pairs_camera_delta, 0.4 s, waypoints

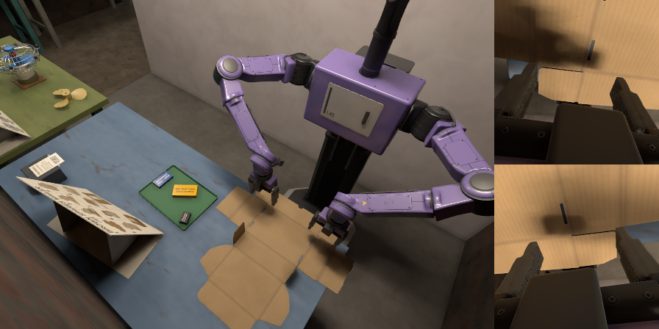R 66 124 1138, 5 69 72, -79 -42 45, 94. L 278 253 1036, -10 60 79, -79 -54 30, 94. Base. Camera 1017, 2 -64 -77

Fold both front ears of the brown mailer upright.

R: position x=+14 y=-25 z=+41 rotation rx=+1.0 ry=-0.5 rz=+0.4 | L: position x=+39 y=-10 z=+29 rotation rx=-0.3 ry=+0.9 rz=-0.6 | base forward=+0 left=+0 turn_left=-0.1
